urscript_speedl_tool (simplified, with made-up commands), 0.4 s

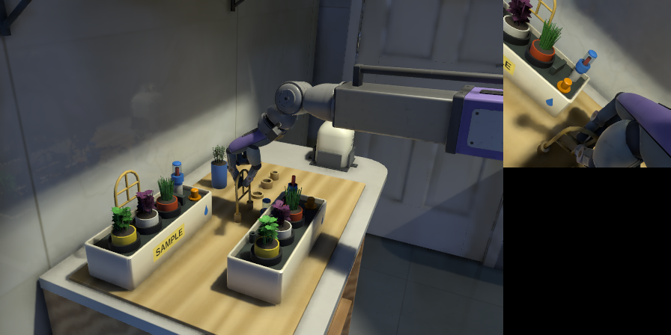R -6 422 866, 3 100 -2, -92 4 38, 0, tips 15 42 121, 23 58 121, 7 56 124, -8 30 74, -17 31 65. Camera 519, 1 41 91, 100 -3 0

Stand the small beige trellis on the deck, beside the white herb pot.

speedl(in_tool([0.027, -0.023, -0.134, -0.04, -0.01, -0.04]), a=5)
rq_move(255)
set_thumb([0.000, 0.000, 0.000])
set_index([0.001, -0.002, -0.001])
set_middle([0.000, 0.000, 0.000])
set_ring([0.000, -0.003, -0.010])
set_little([0.000, -0.003, -0.010])
